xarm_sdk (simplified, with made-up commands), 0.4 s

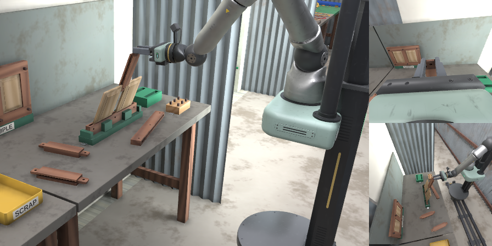R 601 246 337, 100 3 -7, 3 -100 1, 23. Base. Camera -182 1504 690, 39 -83 -39, -89 -44 6
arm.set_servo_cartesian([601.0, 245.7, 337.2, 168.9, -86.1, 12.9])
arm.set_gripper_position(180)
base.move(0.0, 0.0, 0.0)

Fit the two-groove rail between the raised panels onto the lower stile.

arm.set_servo_cartesian([630.9, 245.9, 304.1, 178.9, -82.6, 1.4])
arm.set_gripper_position(9)
base.move(0.0, 0.2, 0.0)
